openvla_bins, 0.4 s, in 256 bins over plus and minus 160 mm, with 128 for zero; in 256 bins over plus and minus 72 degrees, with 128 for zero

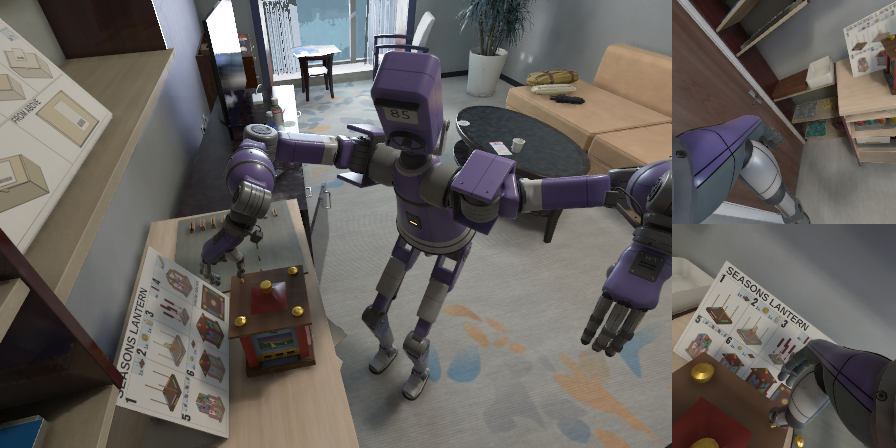R -265 129 883, 8 76 64, -97 21 -13, 39, tips 15 20 124, 24 74 125, 7 74 125, -10 40 66. L 447 157 609, 4 77 63, 66 -50 57, 96, tips 15 12 123, 21 -106 124, 4 -106 125, -13 -107 122. Base. Camera 893, -4 -77 -63

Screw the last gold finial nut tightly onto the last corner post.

116 119 158 127 105 109 105 128 128 128 128 128 128 128 128 128 128 128 128 128 128 128 128 128 128 255 128 128 128 128 128 128 128 128 128 128 128 128 128 128 128
